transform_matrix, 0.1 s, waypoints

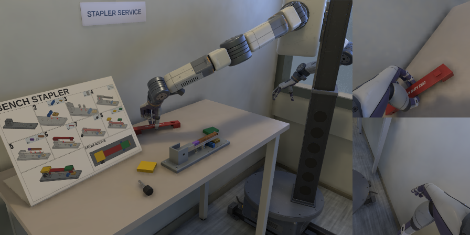R 100 -380 710, 0 0 -100, 97 26 0, 96, tips 15 -12 123, 21 106 124, 4 106 125, -13 107 122, -28 104 102. L 540 585 826, 2 -1 -100, -73 68 -3, 32, tips 15 -22 125, 24 -68 126, 7 -69 125, -10 -40 65, -22 -39 60. Base. Camera -40 1607 1339, 39 -84 -38, -91 -42 0
right matrix: -0.258 0.966 0.002 0.100 0.966 0.258 0.003 -0.380 0.002 0.002 -1.000 0.710; gripper: 0.096; thumb: 0.015 -0.012 0.123; index: 0.021 0.106 0.124; middle: 0.004 0.106 0.125; ring: -0.013 0.107 0.122; little: -0.028 0.104 0.102
left matrix: -0.680 -0.733 0.024 0.540 -0.733 0.680 -0.015 0.585 -0.005 -0.028 -1.000 0.826; gripper: 0.032; thumb: 0.015 -0.022 0.125; index: 0.024 -0.068 0.126; middle: 0.007 -0.069 0.125; ring: -0.010 -0.040 0.065; little: -0.022 -0.039 0.060
base: 0.000 0.000 0.000

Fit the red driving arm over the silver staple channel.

right matrix: -0.258 0.966 0.002 0.101 0.966 0.258 0.003 -0.380 0.002 0.002 -1.000 0.711
left matrix: -0.672 -0.741 0.012 0.539 -0.741 0.672 -0.010 0.585 -0.001 -0.015 -1.000 0.828; gripper: 0.014; thumb: 0.016 -0.038 0.121; index: 0.023 -0.058 0.124; middle: 0.006 -0.061 0.123; ring: -0.010 -0.040 0.063; little: -0.021 -0.039 0.058
base: 0.000 0.000 0.001
